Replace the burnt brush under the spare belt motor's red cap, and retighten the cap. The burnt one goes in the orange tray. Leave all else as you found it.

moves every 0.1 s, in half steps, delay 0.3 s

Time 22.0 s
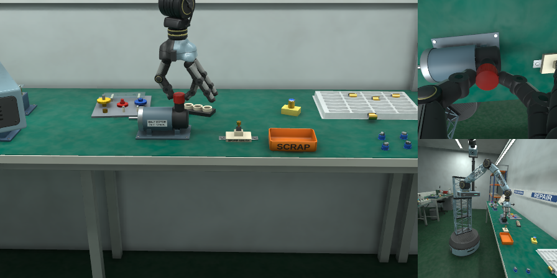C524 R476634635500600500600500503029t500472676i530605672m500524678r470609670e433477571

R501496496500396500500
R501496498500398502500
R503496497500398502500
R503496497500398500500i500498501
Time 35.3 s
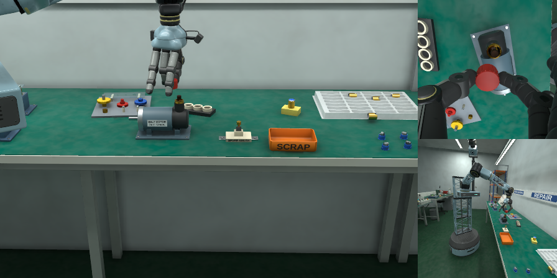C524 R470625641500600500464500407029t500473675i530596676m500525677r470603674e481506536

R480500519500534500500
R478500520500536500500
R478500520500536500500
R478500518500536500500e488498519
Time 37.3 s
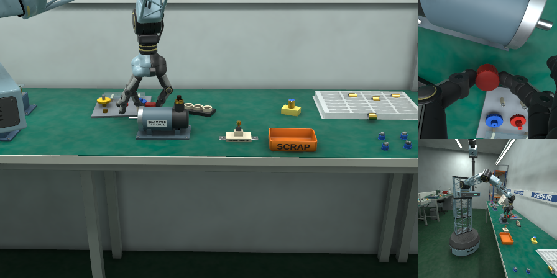C524 R451655659500600500402500481029t500473675i530596676m500525677r470603674e467519565

R500518498t500499500i500500499m500500501r500499500
R500508500i500501500m500501500r500498501
R500502500t500499500i500501500
R500500500500502500500m500500499r500497502
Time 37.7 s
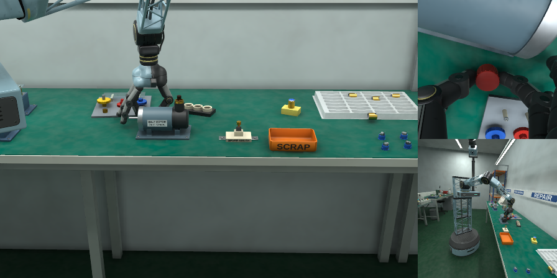C524 R450662659500600500402500481031t500472675i530595676m500526678r470604673e466523566

Rt500497500i500503498m500502500r500501500
Rt500493500i500512494m500507500r500509494
Rt500491500i500517490m500508500r500515490
Rt500494500i500516490m500505500r500512492
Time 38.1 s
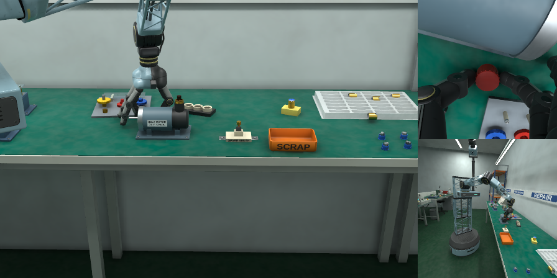C524 R450662659500600500402500482034t500471675i530596676m500528678r470602674e466524567

R500496500t500498500i500516489r500515488
R500486500i500512491r500510492
R500474500t500501500i500509493m500499500r500510492
R500454498t500504500m500495500e506474484
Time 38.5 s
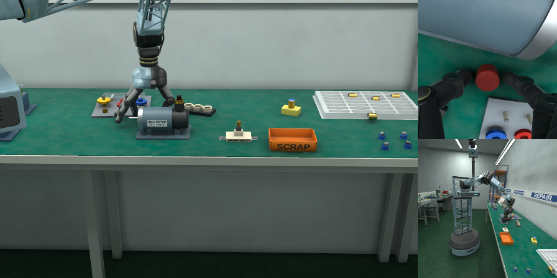C524 R450662659500600500402500482049t500463676i530613666m500535678r470614666e466524567

R500438498502500501500t500504500
R501422498509504502500t500504500m500495500
R501410498513506503500t500504500m500495500
R504404491517510504500t500504500m500496500e514426441
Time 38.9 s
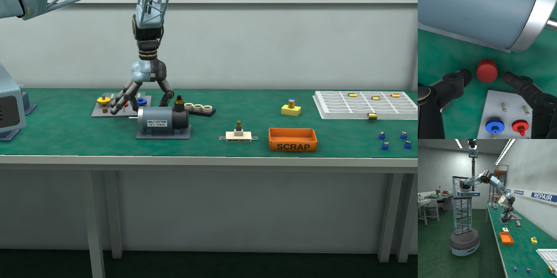C524 R450654659500600500402500482044t500465676i530623659m500532678r470623658e467520565

R511406485522512505500t500504500m500497500e521428427
R529422468524514504500i500501499m500496499r500501499e529434408
R547444449528514505500t500508498i500498502m500487496r500498502e533444395
R562474435526512506500t500501500i500501499m500500501r500501498
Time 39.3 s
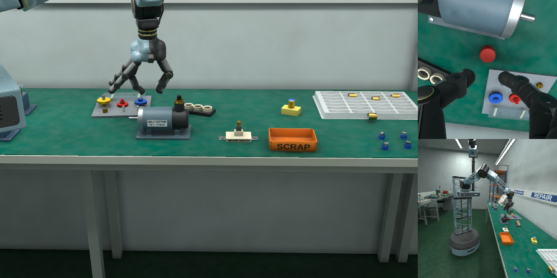C524 R451635658498599512401500488034t500469676i530624658m500527678r470623658e469505556

R567496430524512506500t500504499i500500499m500495499r500501499
R564508436520510505500t500498501i500502498m500506502r500504496
R556508443516508504500i500504497
R546506453511504501500i500503497
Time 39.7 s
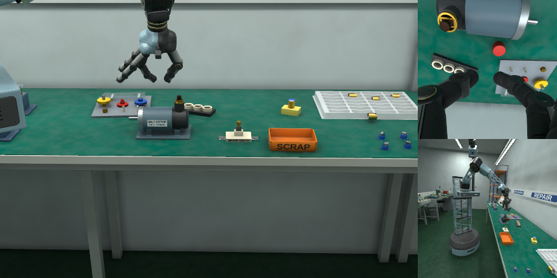C524 R462625648497595531400498497024t500474675i530623659m500521677r470621660e475493535

R536506464506504500500i500503497e519508452
R525504475504502501500e516510465
R516504483502502501500
R508502492
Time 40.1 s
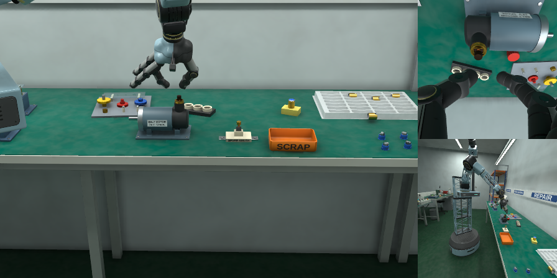C524 R473626637497591541400495502029t500473676i530623658m500525678r470621660e481490519

hold
hold
hold
R498508500500502500500t500501500m500499500r500503497
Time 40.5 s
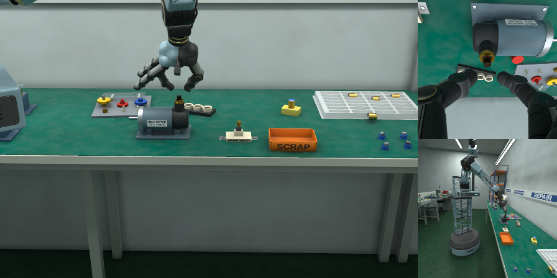C524 R476627634496591542400494503029t500473676i530624657m500525678r470621660e483492513

R496520501500504500500t500501500
R497528503t500504499i500498502m500493498r500502498
R496532501500502500500t500501500i500501500m500499500r500504496
R498526500t500503500m500497500
R500516500t500503501m500498501
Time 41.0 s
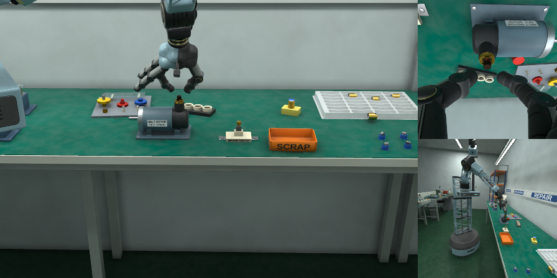C524 R476629634497591542400494505028t500473676i530624657m500525678r470621661e482492515

R500506500t500504501m500497501
Rt500504500m500496500
Rt500505500m500495500
Rt500505500m500495500
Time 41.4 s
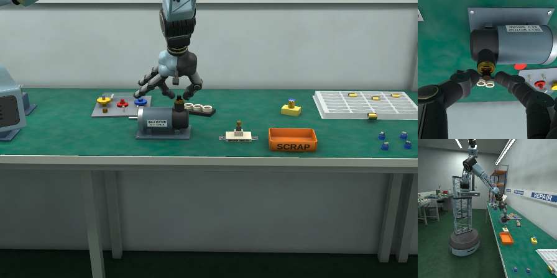C524 R475634634497591542400494506022t500476676i530624657m500521678r470620661e482493519

Rt500505500m500495500
Rt500501500m500499500
Rt500505498i500499500m500492497r500503497
Rt500511495i500496504m500483492r500499500
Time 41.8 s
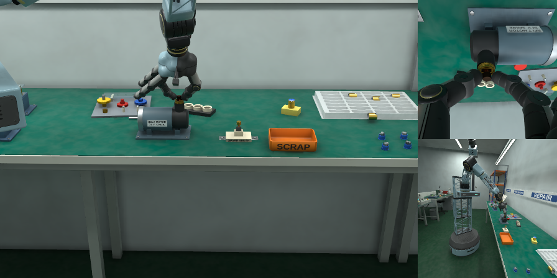C524 R475635634497591542400494506013t500481676i530624658m500516678r470620661e482493519

R500498500t500515493i500492506m500477489r500496503
R500486500i500492506r500494504
R500472500t500514494i500492506m500477489r500496503
R500456498i500492505r500498502
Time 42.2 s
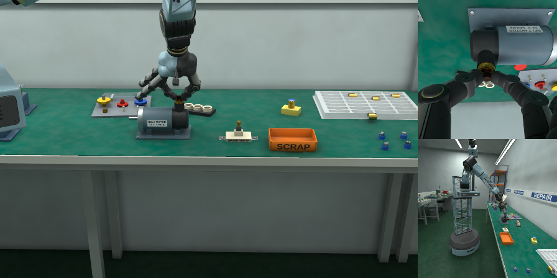C524 R475635634497591542400494506009t500483675i530619662m500514678r470615665e482493519

R503450497i500492505m500478490
R527458491500502500500i500492505r500500499
R553470482i500492505r500499500
R579484476500504500500i500492504r500496502e527532442
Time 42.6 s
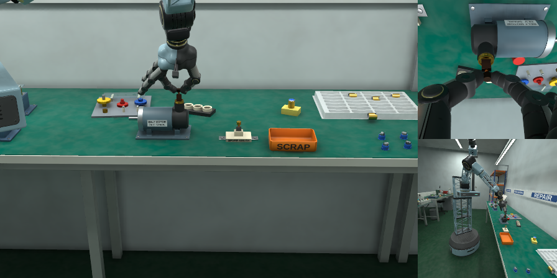C524 R476626634497591542400495506008t500483675i530608670m500514677r470609670e481489515

R594494470500506502500i500495502r500492504e531542441
R599500469500506502500i500497501r500492504e528542446
R600500471502506500500i500496502r500493504e523538453
R599500469501508498500r500494503e520538458
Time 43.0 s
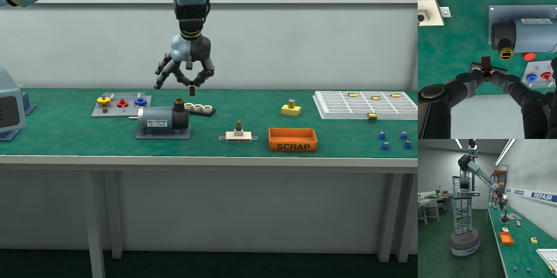C524 R491622629499591542401494509008t500483675i530599675m500514677r470605672e486494504

R599502469500508500500e518536465
R599506469500508500500e515538471
R600514471500508498500e515540476
R599520469500510498500
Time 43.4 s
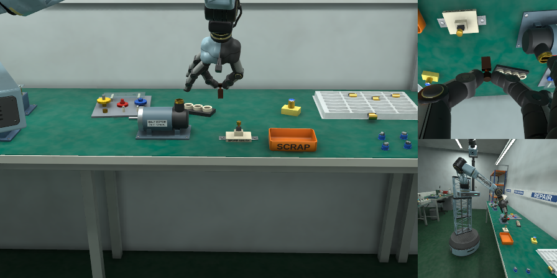C524 R511622624500590543401494513008t500483675i530596676m500514677r470597675e490501496

R596526472500510500500
R592536473502508500500
R590542473501508498500
R582544473500506498500
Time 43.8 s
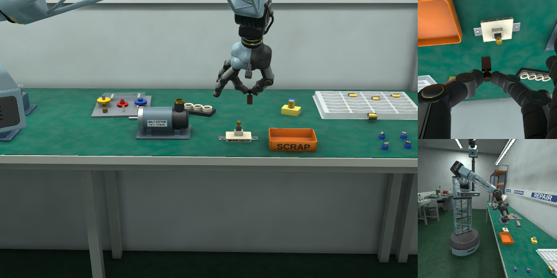C524 R532626617503591542402494519008t500483675i530595676m500514677r470596676e494510491

R569544479500506498500
R554542484
R542534487500504498500
R529524491
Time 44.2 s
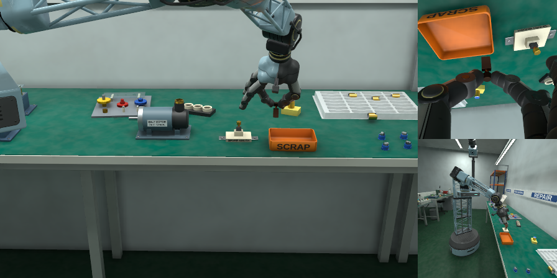C524 R553636612505591542403494524008t500483675i530595676m500514677r470596676e497526490

R517514496e502520500
R508508498
hold
hold
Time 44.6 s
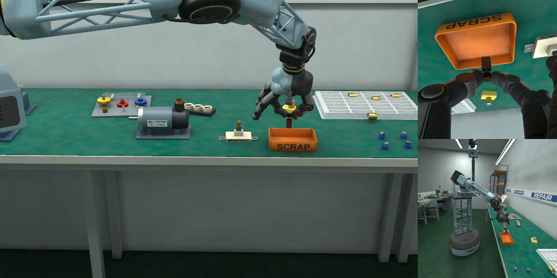C524 R560642610506591542404494526008t500483675i530595677m500514677r470596676e498532491

hold
hold
hold
R500498500
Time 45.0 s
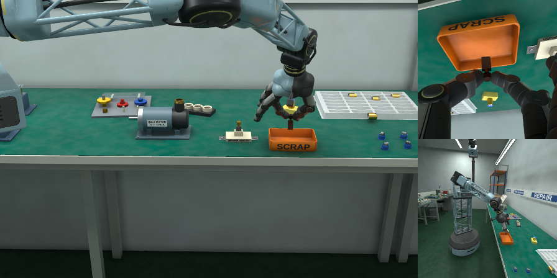C524 R560642609506591542404494526008t500483675i530595677m500514677r470596676e498533491

R500498502
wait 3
R498510500
R496522499
R494536500
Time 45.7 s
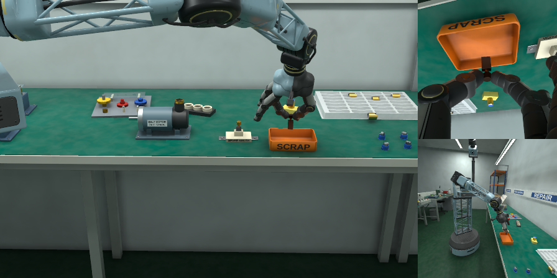C524 R560642610506591542404494526008t500483675i530595677m500514677r470596676e498533491

R494542500
R496540501
R498532500t500510496m500483493r500499500
R498522500t500504499m500494498
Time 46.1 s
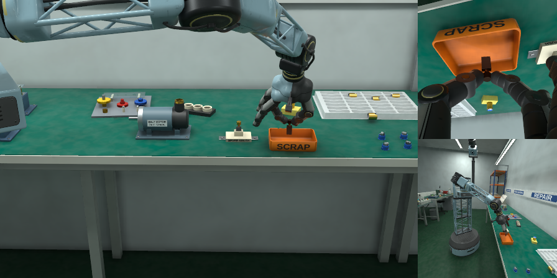C524 R559649610506591542404494526008t500483675i530595677m500514677r470596676e499536492

R498516499t500499500m500501500r500501500
R500508500r500501500
Rt500499500
Rt500499500m500500499
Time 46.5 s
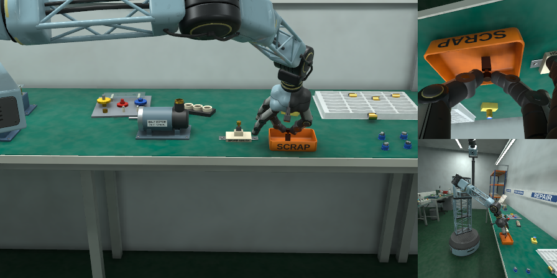C524 R559655610506591542404494526010t500482676i530595677m500515678r470595676e499540493

Rt500497500m500502500
Rt500492500i500510495m500508500r500509495
Ri500517491m500508500r500517490
Rt500495500i500521487m500506500r500519489
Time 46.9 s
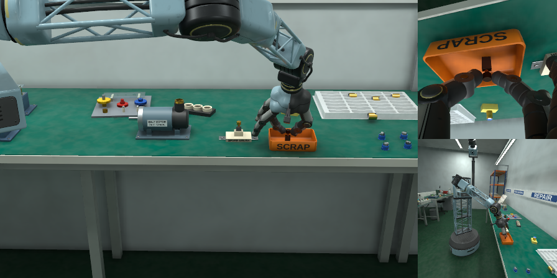C524 R559655610506591542404494526013t500481676i530595677m500516678r470596676e499540493

R500498498t500499500i500518487m500501500r500518488
R500486498t500498500m500502500r500512490
R500472500i500508493r500507494
R494452501i500505496r500505496
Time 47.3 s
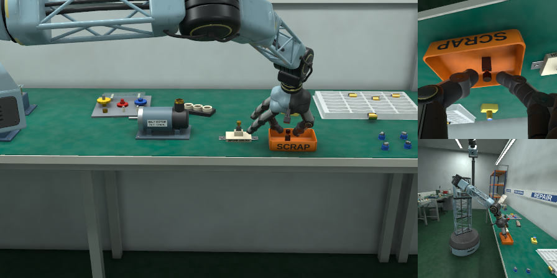C524 R559655610506591542404494526027t500474676i530613666m500524678r470614666e499540493

R487438505r500503497e496462484
R462436514500494500500r500503497e495454487
R434448525500488500500r500502498e494454493
R415472532500484500500e494460501
